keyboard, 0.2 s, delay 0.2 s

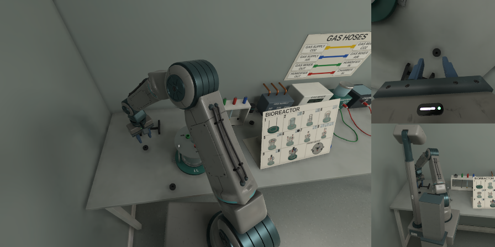R -208 630 469, 1 100 1, -79 1 -62, 43. Base. Camera 734, 0 74 67, 100 0 0

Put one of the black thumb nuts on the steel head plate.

> f1 z3
